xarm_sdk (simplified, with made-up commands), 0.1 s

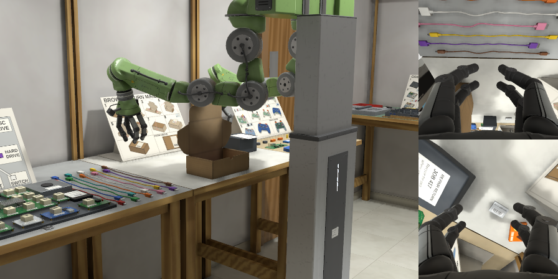R 614 -275 106, -1 0 -100, 81 58 -1, 90, tips 18 -53 146, 18 53 146, -18 53 147, -18 -53 146. L 468 364 156, -1 -21 -98, 100 -1 0, 34, tips 18 25 146, 18 -25 147, -18 -25 147, -18 25 146. Base. Camera -1004 1593 500, 65 -73 -18, -75 -67 0
right.set_servo_cartesian([613.7, -275.0, 106.4, -179.6, -0.2, 125.8])
right.set_gripper_position(607)
right.move_thumb(18.5, -53.2, 146.3)
right.move_index(18.4, 52.9, 146.4)
right.move_middle(-18.4, 53.0, 146.7)
right.move_ring(-18.4, -53.4, 146.5)
left.set_servo_cartesian([468.1, 364.5, 155.7, -179.8, 12.0, 89.4])
left.set_gripper_position(229)
left.move_thumb(18.2, 24.9, 146.4)
left.move_index(18.4, -25.1, 147.0)
left.move_middle(-18.4, -25.2, 147.0)
left.move_ring(-18.4, 24.8, 146.3)
base.move(0.0, 0.0, 0.0)

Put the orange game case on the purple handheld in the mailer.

right.set_servo_cartesian([613.0, -274.9, 107.1, -179.7, -0.2, 125.8])
right.set_gripper_position(605)
right.move_thumb(18.5, -53.9, 146.2)
right.move_index(18.4, 52.6, 146.0)
right.move_middle(-18.4, 52.9, 146.2)
right.move_ring(-18.4, -53.4, 146.0)
left.set_servo_cartesian([467.5, 364.6, 156.1, -179.9, 12.1, 89.4])
left.set_gripper_position(228)
left.move_index(18.4, -25.2, 146.9)
left.move_middle(-18.4, -25.8, 147.7)
left.move_ring(-18.4, 24.7, 146.4)
base.move(44.1, -10.9, 0.0)
